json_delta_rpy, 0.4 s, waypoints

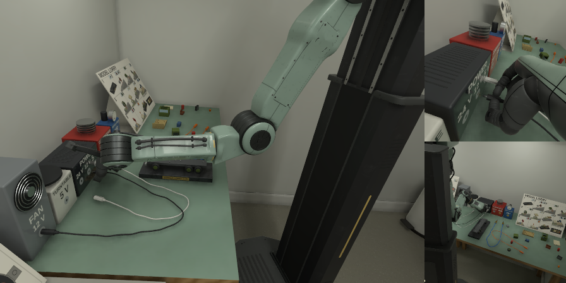R 656 -160 792, 40 -24 -89, -29 -95 13, 0, tips 23 41 129, 25 67 131, 8 54 77, -13 52 68. Base. Camera 524 531 1263, -28 -85 -46, -96 27 9

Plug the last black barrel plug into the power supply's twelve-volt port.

{"arm": {"position": {"x": 13.7, "y": -2.7, "z": 0.2}, "rotation": {"roll": 0.1, "pitch": 0.4, "yaw": 0.3}, "thumb": {"thumb_x": 0.7, "thumb_y": 3.0, "thumb_z": -1.2}, "index": {"index_x": 0.5, "index_y": -3.2, "index_z": -1.5}, "middle": {"middle_x": 0.0, "middle_y": 0.0, "middle_z": 0.1}, "ring": {"ring_x": 0.0, "ring_y": 0.0, "ring_z": -0.1}}}
